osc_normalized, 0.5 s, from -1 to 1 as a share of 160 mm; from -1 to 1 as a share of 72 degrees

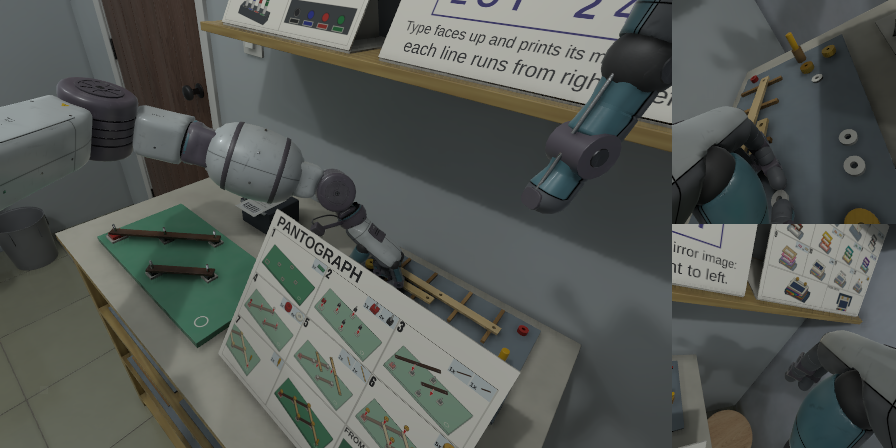R 590 -99 522, 0 -1 -100, 87 -50 0, 119, tips 21 -14 152, 30 130 154, 6 130 155. L 775 295 7, 1 -2 -100, -60 80 -2, 4, tips 24 -39 133, 27 -73 135, 9 -54 85. Base. Camera 334 -136 609, 48 66 -58, 83 -56 6

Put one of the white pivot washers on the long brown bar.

[0.000, 0.000, 0.000, 0.000, 0.000, 0.000, -1.00, 0.000, 0.000, 0.000, 0.000, 0.000, 0.000, 0.000, 0.000, 0.000, -0.133, 0.159, 0.170, 0.000, 0.000, 0.000, 1.00, 0.000, 0.000, 0.000, 0.000, 0.000, 0.000, 0.000, -0.004, -0.020, 0.000, 0.000, 0.000]
